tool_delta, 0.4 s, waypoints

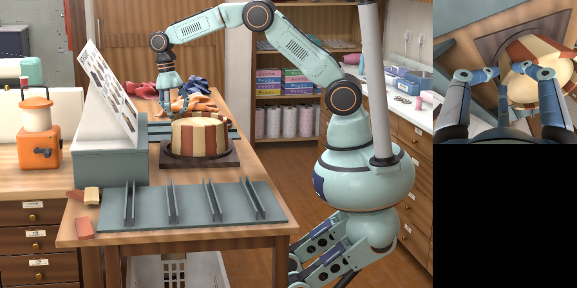R -146 503 1949, 15 98 -11, 75 -19 -64, 30, tips 0 -19 143, 24 8 145, -23 8 145. Base. Camera 633, 0 30 95, 100 0 0

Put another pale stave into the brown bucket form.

R499500500500500500526t500484503i509511501m492510502
